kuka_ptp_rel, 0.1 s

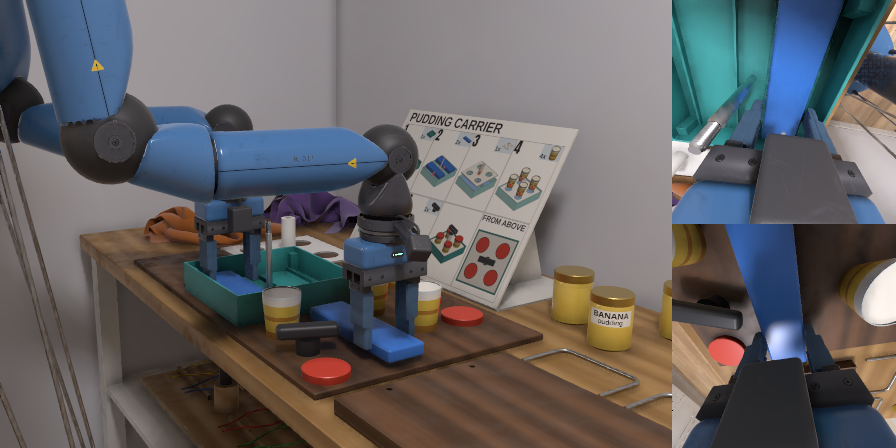R joints 9 2 89 0 -90 -100, 442 -275 38, 0 0 -100, 100 1 0, 54. L joints -32 -2 93 -1 -92 -57, 372 37 43, 0 1 -100, -100 -3 0, 60. Torso joints 845. Base. Camera -97 -1034 393, 51 83 -23, 85 -52 0

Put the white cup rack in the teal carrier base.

R: PTP_REL {A1 -0.70, A2 -0.07, A3 3.93, A4 -0.01, A5 -3.86, A6 0.71}
R: GRIP(47.0)
L: PTP_REL {A1 1.17, A2 0.38, A3 2.72, A4 0.03, A5 -3.11, A6 0.15}
L: GRIP(45.5)
